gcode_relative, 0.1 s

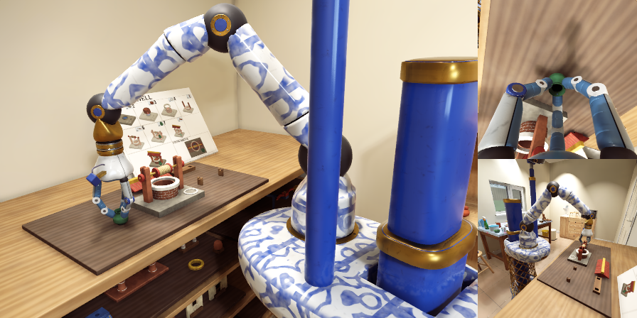R 415 337 908, -1 -1 -100, 97 25 -1, 19, tips 0 -17 147, 15 9 146, -15 9 147. Base. Camera -414 589 1287, 76 -58 -30, -61 -79 -3

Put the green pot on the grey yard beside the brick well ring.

G91 G1 X0.1 Y-0.4 Z4.3 A0.0 B0.0 C0.3 S4.0
